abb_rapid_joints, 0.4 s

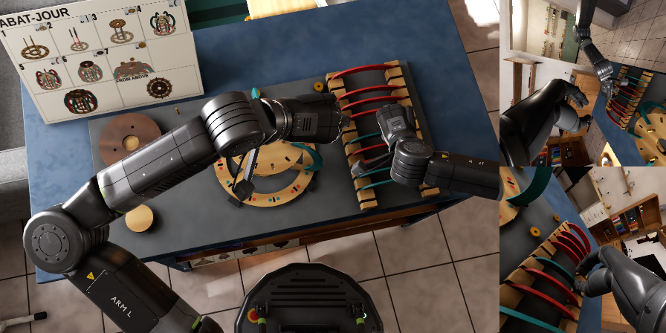R joints 78 35 -97 106 26 -75 66, 527 -133 96, 20 -28 -94, 96 25 13, 14, tips 15 33 124, 24 61 126, 6 62 126, -10 40 66, -22 39 60. L joints 104 52 -74 113 110 -56 -45, 432 79 405, 52 -20 -83, 19 98 -12, 20, tips 15 -29 124, 23 -64 125, 6 -64 125, -10 -40 66, -22 -39 60. Torso joints 323. Base. Camera 138 190 1165, 27 1 -96, 0 -100 -1
T_ROB_R: MoveAbsJ [77.5,35.2,-97.3,106.3,25.6,-74.7,65.7], vmax, fine, tool0;
T_ROB_R: g_MoveTo 13.8;
T_ROB_R: Set_thumb [15.3,32.6,124.5];
T_ROB_R: Set_index [24.1,61.2,125.8];
T_ROB_R: Set_middle [6.3,61.6,125.6];
T_ROB_R: Set_ring [-9.9,40.2,66.0];
T_ROB_R: Set_little [-21.7,39.3,59.5];
T_ROB_L: MoveAbsJ [103.7,51.6,-74.5,113.2,110.0,-56.2,-44.9], vmax, fine, tool0;
T_ROB_L: g_MoveTo 20.0;
T_ROB_L: Set_thumb [14.9,-29.1,124.1];
T_ROB_L: Set_index [23.2,-63.8,125.2];
T_ROB_L: Set_middle [6.5,-64.3,125.0];
T_ROB_L: Set_ring [-10.3,-40.3,65.8];
T_ROB_L: Set_little [-21.6,-39.2,59.6];
Set_torso [323.1];
Set_base [0.0,0.0,0.0];

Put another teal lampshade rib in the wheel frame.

T_ROB_R: MoveAbsJ [77.1,35.1,-97.4,106.1,25.2,-74.5,65.9], vmax, fine, tool0;
T_ROB_R: g_MoveTo 14.0;
T_ROB_R: Set_thumb [15.3,32.4,124.5];
T_ROB_R: Set_middle [6.3,61.8,125.7];
T_ROB_R: Set_ring [-9.9,40.2,66.4];
T_ROB_R: Set_little [-21.4,39.3,60.0];
T_ROB_L: Set_thumb [15.1,-29.7,123.9];
T_ROB_L: Set_index [23.4,-63.7,125.7];
T_ROB_L: Set_middle [6.3,-63.9,125.0];
T_ROB_L: Set_little [-20.9,-39.3,59.1];
Set_base [0.1,0.0,0.0];
